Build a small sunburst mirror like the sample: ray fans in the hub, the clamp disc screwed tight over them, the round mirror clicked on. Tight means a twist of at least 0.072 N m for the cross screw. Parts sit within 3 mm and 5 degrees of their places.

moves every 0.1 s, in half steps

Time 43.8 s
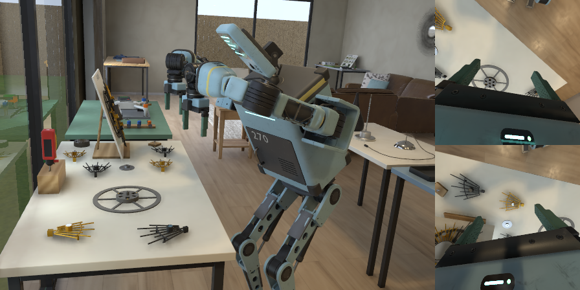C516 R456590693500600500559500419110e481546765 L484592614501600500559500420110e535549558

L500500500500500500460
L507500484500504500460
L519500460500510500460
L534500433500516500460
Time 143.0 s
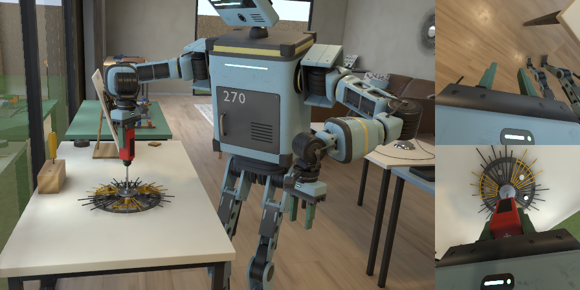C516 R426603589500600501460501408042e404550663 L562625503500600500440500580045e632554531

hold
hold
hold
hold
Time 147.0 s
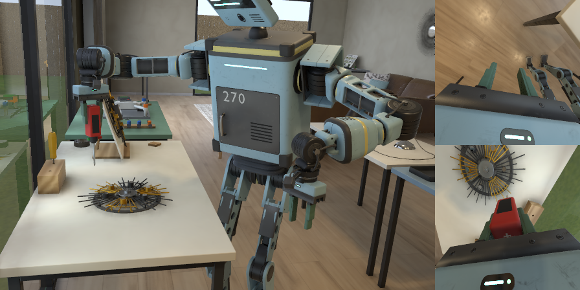C516 R391585597500600501424501435042e403542672 L562625503500600500440500580045e632555531

R386478526499544501500
R383482526499542501500
R386490526500540500500
R390504525501536501500
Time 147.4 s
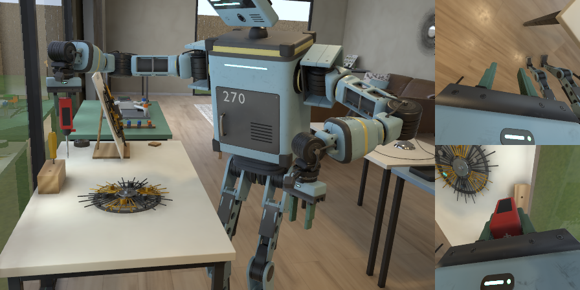C516 R366581603501600500407501463042e402540669 L562625503500600500440500580045e632554531

R403520520500530503500
R435536513500520503500
R469544506500512503500
R490530499
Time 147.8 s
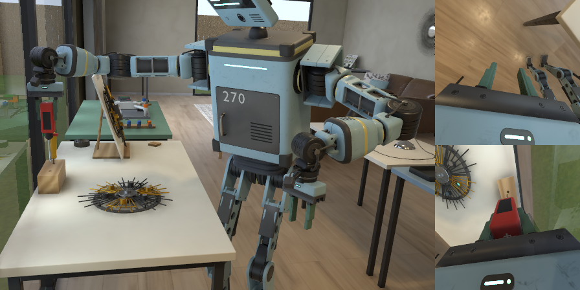C516 R351588606500600500402500478042e403541664 L562625503500600500440500580045e632555531

R497510500
hold
hold
R503504497
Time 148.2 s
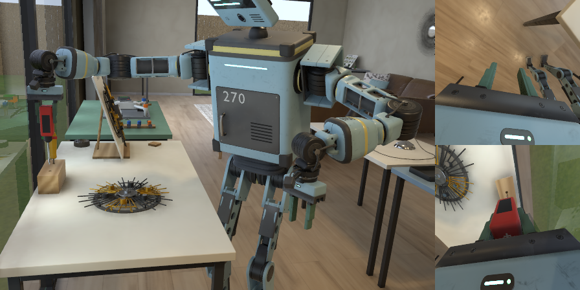C516 R351590606499600500402499479042e403542664 L562625503500600500440500580045e632554531

R504510496
R503520497
R500528500
R500540500
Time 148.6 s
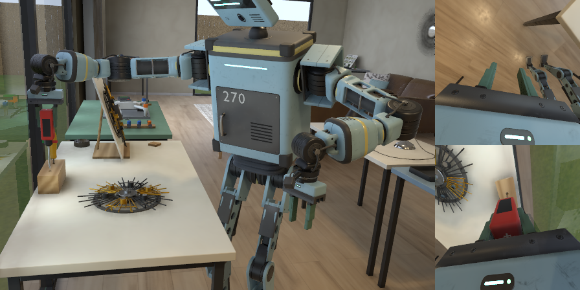C516 R351594606499600500402499479042e403544664 L562625503500600500440500580045e632555531

R500548500
R501552499
R501552499
R500544500
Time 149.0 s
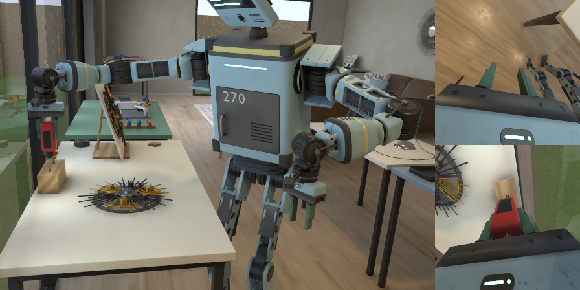C516 R352605606499600500402499479042e403548663 L562625503500600500440500580045e632555531

R500532500
R500516500
hold
hold
hold
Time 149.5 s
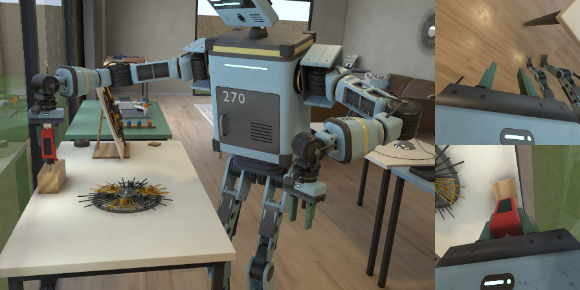C516 R351610606499600500402499479042e404550663 L562625503500600500440500580045e632555531

R500502500
R500506500
R500506500
R500504500
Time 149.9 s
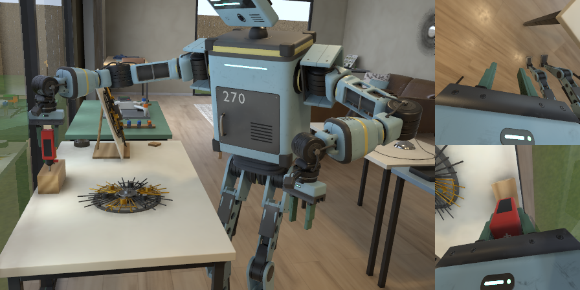C516 R351611606499600501402499479042e404550663 L562625503500600500440500580045e632555531

R500498500
hold
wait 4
R500498500500500500528
R500500500
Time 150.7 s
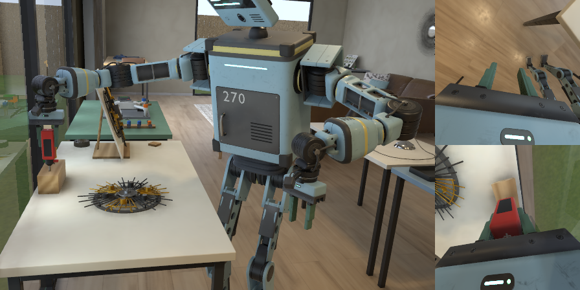C516 R351611606499600500402499479043e404550662 L562625503500600500440500580045e632555531

hold
hold
hold
hold
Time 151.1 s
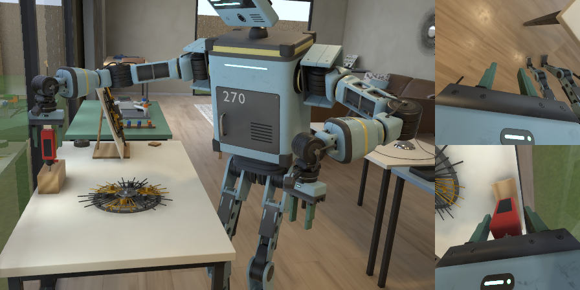C516 R351611606499600500402499479070e404550662 L562625503500600500440500580045e632555531

R500474500
R501444501
R501416501
R501398501497502500500
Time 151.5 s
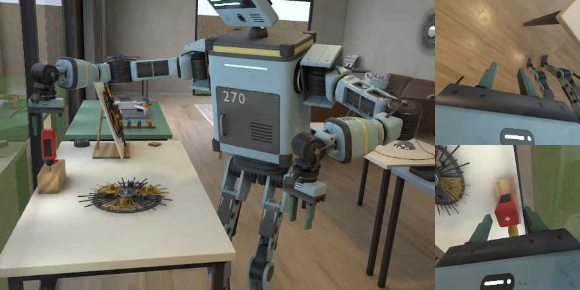C516 R352598606499600500402499479070e403546664 L562625503500600500440500580045e632555531

R504378499486510497500
R510364496472518495500
R513356493459524494500
R510354493452526495528
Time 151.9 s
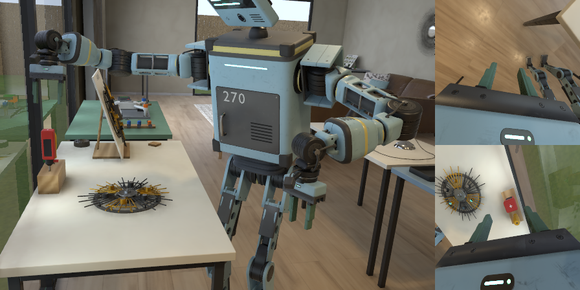C516 R353568604500597476400499494070e402538671 L562625503500600500440500580045e632555531

R510356493450528497500
R508358491453526499500
R506376494463520501500
R506404497476514502500
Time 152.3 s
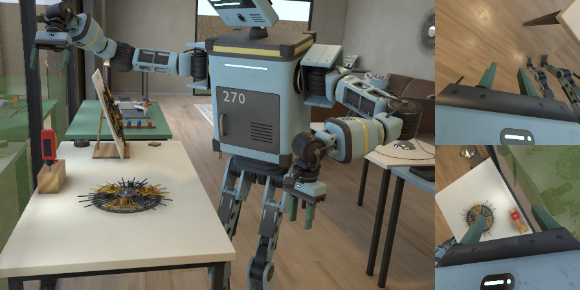C516 R355539603494585448401500512098e403533680 L562625503500600500440500580045e632555531

R503448497487508502500
R500482500
hold
hold
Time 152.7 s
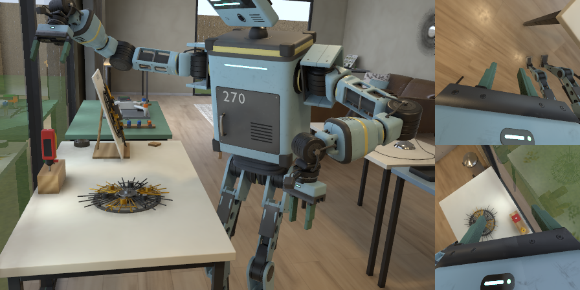C516 R355535603492583445401500514098e403531681 L562625503500600500440500580045e632555531

R500502500
B497499501
B493496502
B487493504
B481491506
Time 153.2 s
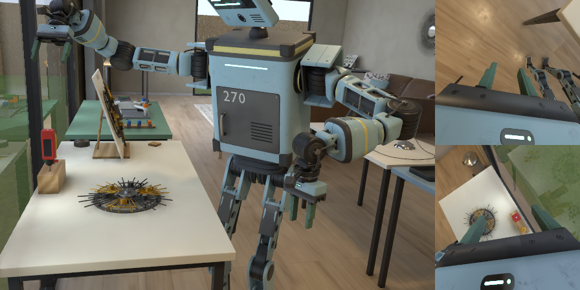C516 R355535604492583445401500513098e403532683 L563625506500600500440500580045e633555535

B476488508
B472485510
B467483511
B462481512
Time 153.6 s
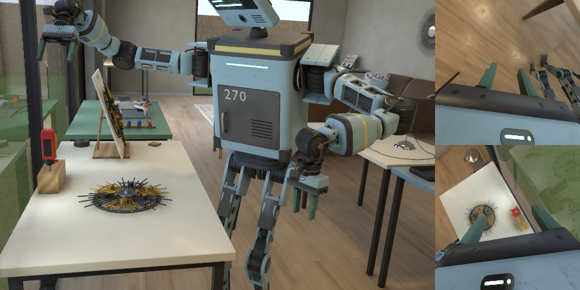C516 R358535613494583445401500510098e403532692 L568625520500600500437500578045e637555551

B458479514
B454476515
B450474516
B447473518
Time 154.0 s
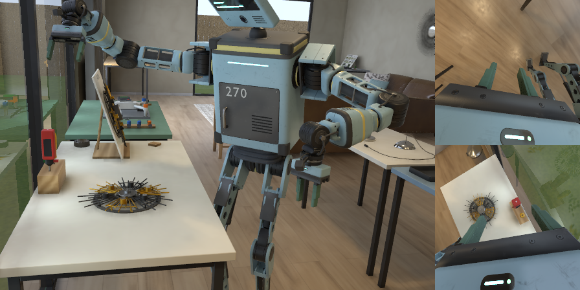C516 R361535627496583445400500506098e403532708 L575625544500600500434500575045e643555578

B445471519
B442470519
B439468520
B438467521
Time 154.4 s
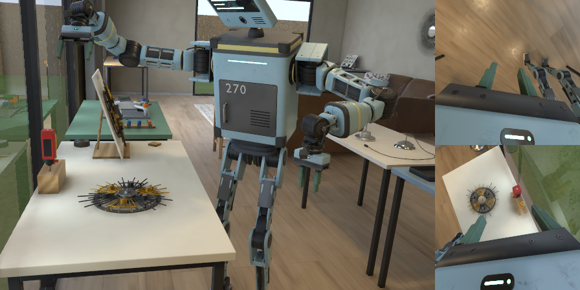C516 R364535645500583445400500500098e401532729 L583625574500600500430500571045e649555612

B437467521
B435467521
B435466522
B435466522
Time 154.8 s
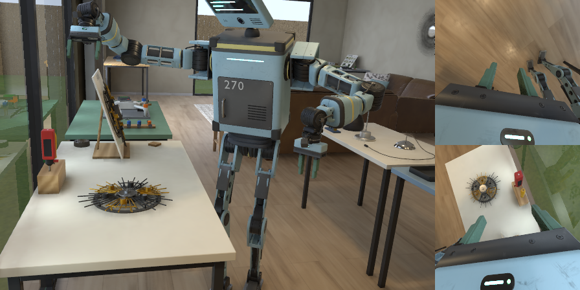C516 R367535665503583445400500493098e398532751 L590625609500600500425500566045e653555651

B435466521
B436467521
B438467521
B440468520
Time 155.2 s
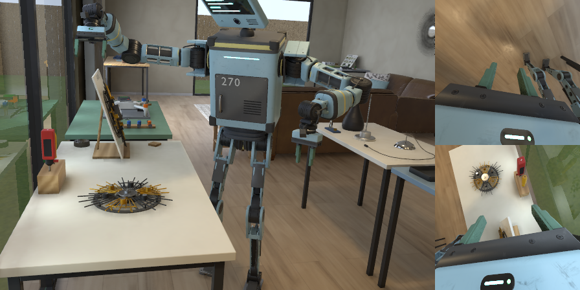C516 R367535685507583445401500487098e393532773 L594625644500600500421500561045e654555690

B442470519
B444471518
B447473518
B450474517
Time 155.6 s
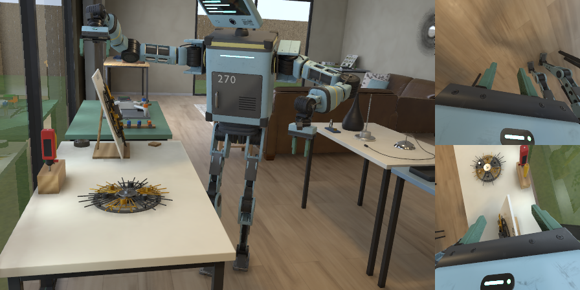C516 R367535703510583446402500481098e388532792 L595625675500600500418500557045e653555724

B454476515
B458478514
B462481513
B466483511
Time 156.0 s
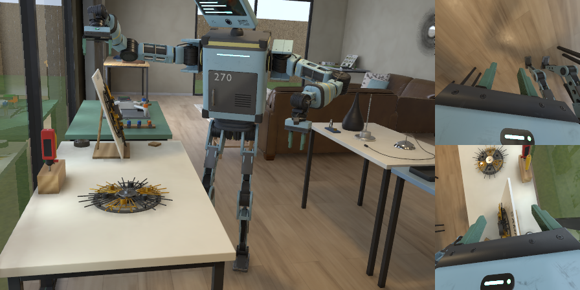C516 R366535717512583446403500477098e383532806 L595625698500600500415500553045e651555750

B471486509
B477488508
B482491506
B487493504
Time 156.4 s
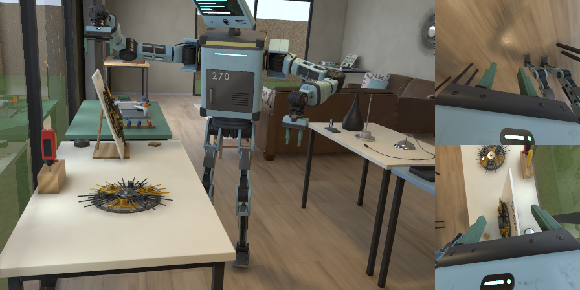C516 R365535724514583446403500475098e380532814 L595625712500600500414500551045e649555764

B492496503
B496497501
B496494495
B491487487
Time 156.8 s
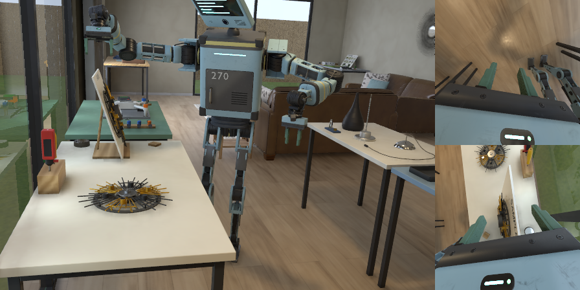C516 R365535727514583447403500475098e379532817 L594625714500600500414500551045e648555767

B486479481
B484475479
B485477481
B489483486
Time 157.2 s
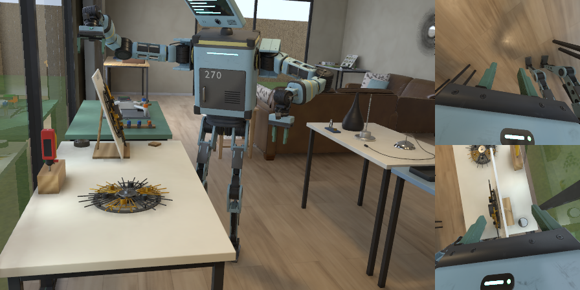C516 R349535745511583446402500481098e370532834 L578624719500600500417500556045e635555768

B495492493
hold
hold
hold
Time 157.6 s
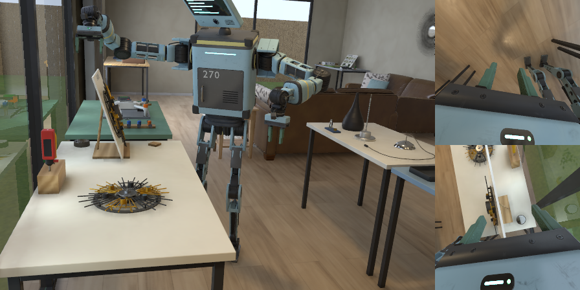C516 R347535748510583446402500482098e368532837 L575625719500600500418500557045e633555768

hold
hold
hold
hold
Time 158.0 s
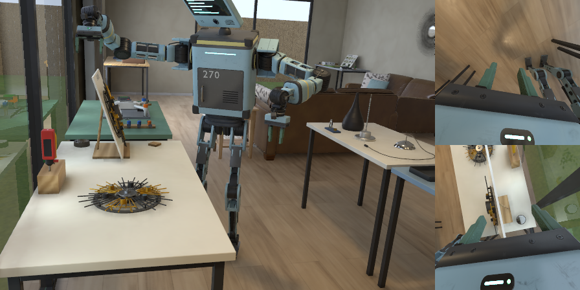C516 R347535748510583446402500482098e368532837 L575625719500600500418500557045e633555768

R473504516
R443508534
R420520545497502500500
R416534547496502499500
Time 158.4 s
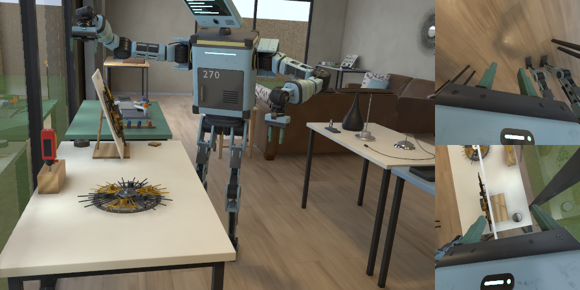C516 R337537754510583445402500482098e368532839 L575625719500600500418500557045e633555768

R419554544
R430572535497502500500
R448590522497502500500
R465600513496502501500
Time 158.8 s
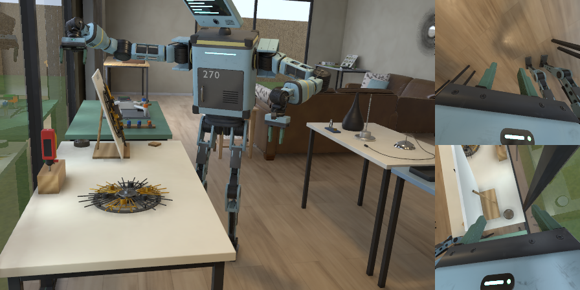C516 R322553762510582443402500483098e367535844 L575625719500600500418500557045e633555768

R482606505497502500500
R493608496496502499500
R500610492496502499500
R501612490497502500500
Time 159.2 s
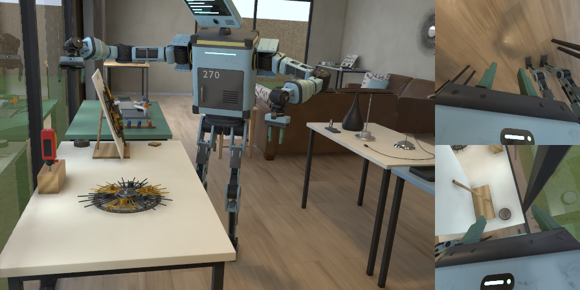C516 R319577762510580441401500484098e367541850 L575625719500600500418500557045e633555768

R504610490497502500500
R507610487496502499500
R511608486496502499500
R518608484497502500500
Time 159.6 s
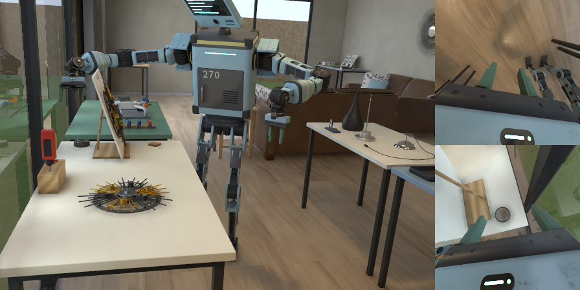C516 R321601759509578439401500485098e367548850 L575625719500600500418500557045e633555768

R525606480497502500500
R531604477497502500500
R536602477497502500500e510538481
R541596475
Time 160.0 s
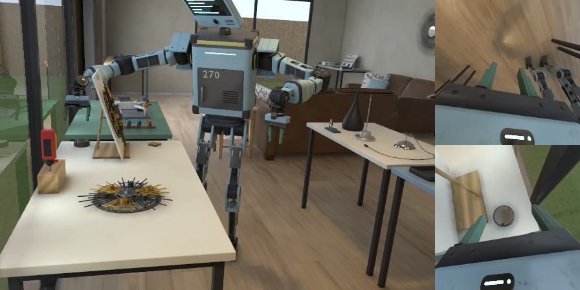C516 R327624755509577437401500486098e369557846 L575625719500600500418500557045e633555768

R538578475
R532560481499502499500
R518530490
R507510498
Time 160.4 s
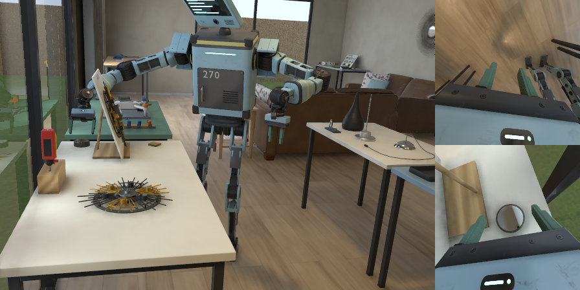C516 R334637751508576436401500487098e372563843 L575625719500600500418500557045e633555768

hold
R500500500
R499502499
R500522497
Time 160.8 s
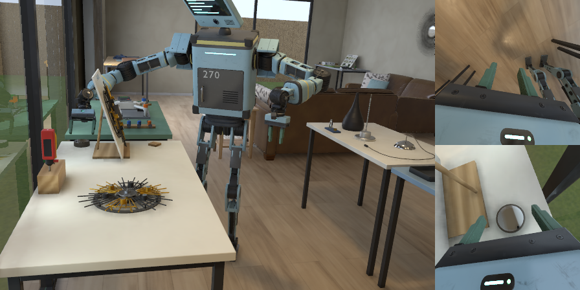C516 R334637751508576436401500487098e372564843 L575625719500600500418500557045e633555768

R500544497
R500552497
R499546499
R499534499
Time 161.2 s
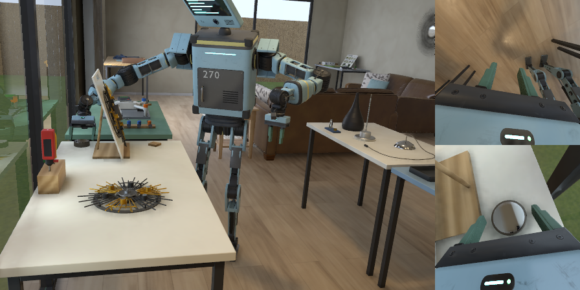C516 R334646751509576436401500487098e375570837 L575625719500600500418500557045e633555768

R500524500499500501460
R500512500499500501460
R500506500501500501460
R499500499500500500460
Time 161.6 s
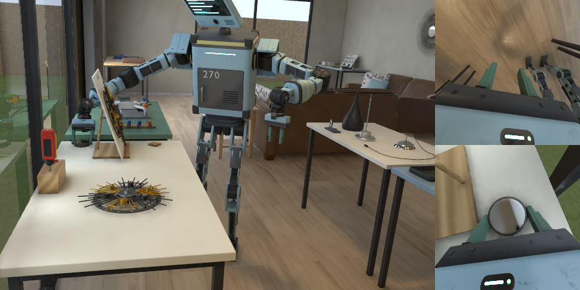C516 R334650751508576436401500487077e377572835 L575625719500600500418500557045e633555768

R500502500500500500490
R500500500500500500490
R500500500500500500490
hold
hold
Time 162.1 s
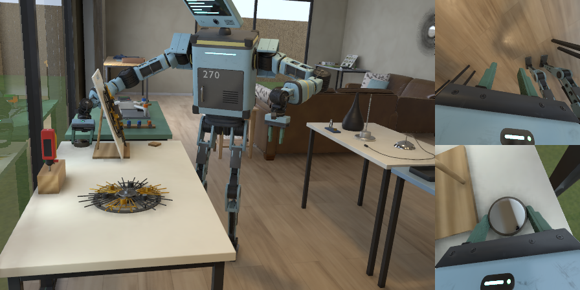C516 R334650751508576436401500487077e377572835 L575625719500600500418500557045e633555768

R499470501
R496438501500498500500
R485412507500496500500
R476402510501496499500
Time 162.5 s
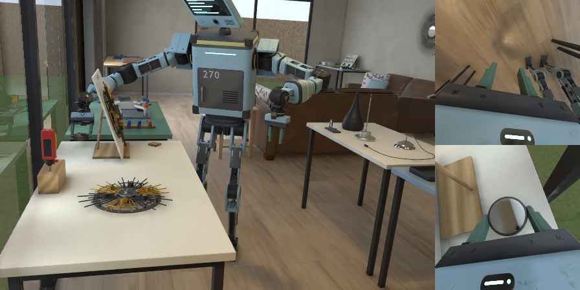C516 R333639751509576436401499486077e373566841 L575625719500600500418500557045e633555768

R468396513500494500500
R465398513500494500500
R468398516500494500500
R473396516500494500500
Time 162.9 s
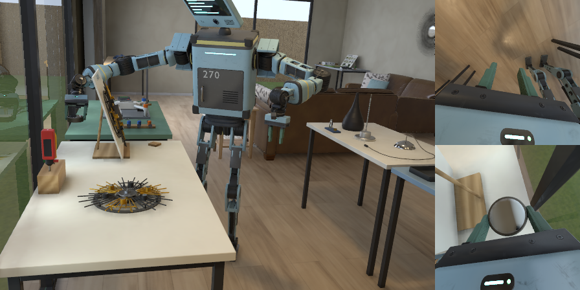C516 R325617754511576437402499482077e369555845 L575625719500600500418500557045e633555768

R482394516500492500500
R489394514500492500500
R492392514500492500500
R496392513500492500500
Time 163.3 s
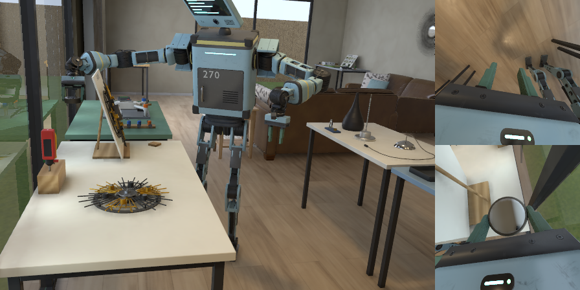C516 R322593757515577437403500476077e367547847 L575625719500600500418500557045e633555768

R500392511500492500500
R506392506500494500500
R510394498500494500500
R515396487500492500500
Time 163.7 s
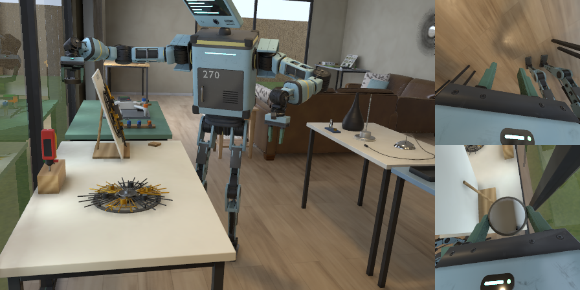C516 R323570758518577438404500472077e367541846 L575625719500600500418500557045e633555768

R522398477500492500500
R528402468500494500500
R532406458500494500500
R536412451500494500500
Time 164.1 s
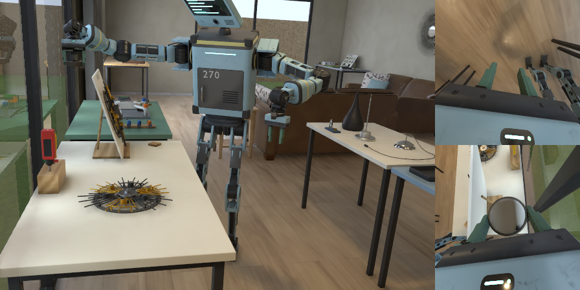C516 R328548751521577439406500467077e368534835 L575625719500600500418500557045e633555768

R536426451
R530442460500498500500
R517466477
R505488491
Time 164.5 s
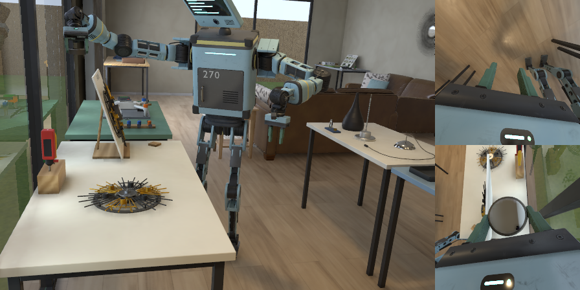C516 R335535743523577440406500465077e372527825 L575625719500600500418500557045e633555768

hold
hold
B501501501
B504505507
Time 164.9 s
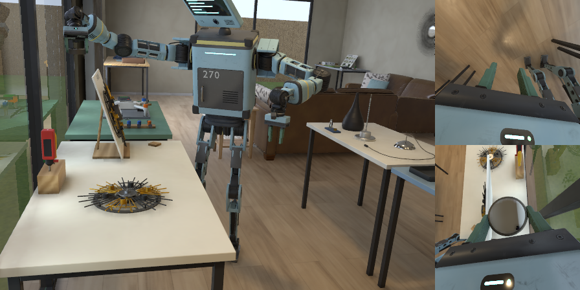C516 R335535743523577440406500465077e372527825 L575625719500600500418500557045e633555768

B510512517
B517521528
B522527536
B524530540
